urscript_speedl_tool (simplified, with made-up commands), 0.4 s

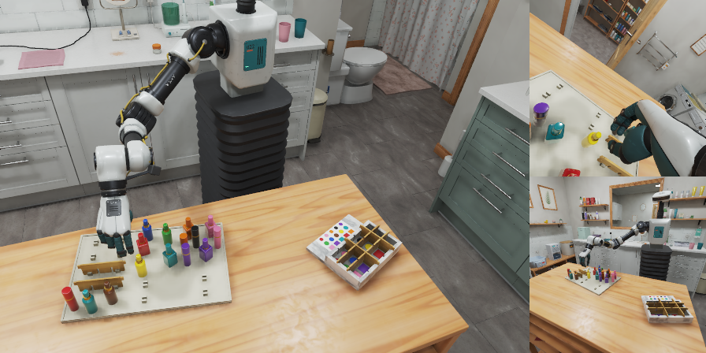R -306 793 644, 1 100 -4, 20 -4 -98, 14, tips 15 32 124, 24 62 125, 6 62 125, -10 40 66, -22 39 59. Base. Camera 923, 4 64 76, 100 -6 0

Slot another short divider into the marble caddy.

speedl(in_tool([-0.001, -0.003, -0.002, 0.00, 0.00, 0.00]), a=5)
rq_move(217)
set_thumb([0.000, 0.000, 0.000])
set_index([0.000, 0.000, 0.000])
set_middle([0.000, 0.000, 0.000])
set_ring([0.000, 0.000, 0.000])
set_little([0.000, 0.000, 0.000])
set_base([-0.024, -0.051, -0.077])
